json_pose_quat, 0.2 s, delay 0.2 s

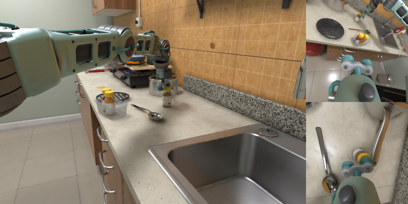R 811 -257 101, 28 0 -96, 86 -45 25, 0. L 601 206 220, 19 -78 -59, -84 -45 32, 40. Camera -101 -570 334, 88 36 -30, 37 -93 0
{"right": {"position": [0.811, -0.257, 0.101], "rotation": [0.074, 0.843, 0.519, 0.118], "gripper": 0.000}, "left": {"position": [0.601, 0.206, 0.220], "rotation": [0.344, 0.798, -0.399, 0.292], "gripper": 0.040}}

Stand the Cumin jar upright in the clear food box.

{"right": {"position": [0.812, -0.257, 0.099], "rotation": [0.075, 0.843, 0.519, 0.119]}}
